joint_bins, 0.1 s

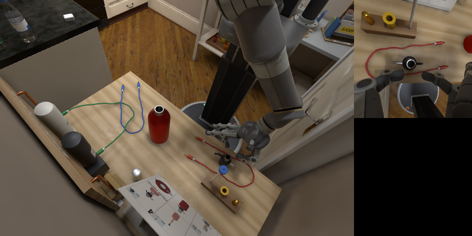R joints -4 69 43 127 89 -73 64, 407 228 88, 34 -18 -92, -4 -98 18, 39, tips 0 -32 158, 30 125 157, 0 30 160, -30 125 157. Torso joints 947. Camera 816 195 792, -46 -29 -84, -63 77 8

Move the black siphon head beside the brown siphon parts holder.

128 128 128 128 128 128 127 65 128 128 128 128 128 128 128 128 128 128 128 128 128
